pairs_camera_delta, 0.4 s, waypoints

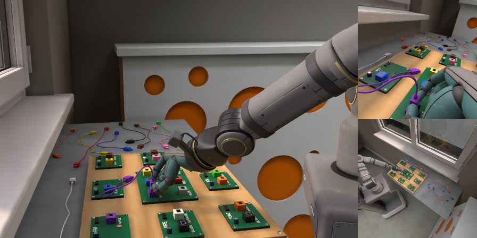R -51 136 761, -59 80 11, -23 -29 93, 3, tips 17 28 88, 16 49 91, 5 37 53. Base. Camera 1133, -1 -98 -22

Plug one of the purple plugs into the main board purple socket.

position x=+1 y=-2 z=-1 rotation rx=+0.1 ry=+0.0 rz=+0.0 grip=+2 thumb thumb_x=+0 thumb_y=-2 thumb_z=+0 index index_x=+0 index_y=+1 index_z=+0 middle middle_x=+0 middle_y=+0 middle_z=+0
